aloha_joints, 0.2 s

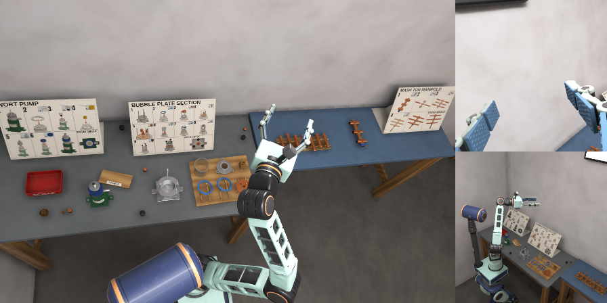R joints -58 -45 -12 83 91 -82 36, 303 -240 883, 82 -57 -6, -57 -82 5, 95. Torso joints 354. Base. Camera -142 161 1598, 44 -25 -86, -20 -96 18
[-1.012, -0.780, -0.211, 1.446, 1.594, -1.436, 0.621, 0.69, 0.354, 0.000, 0.000, 0.000]

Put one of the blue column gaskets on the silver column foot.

[-1.058, -0.732, -0.320, 1.498, 1.645, -1.423, 0.742, 0.69, 0.354, 0.000, 0.000, 0.000]
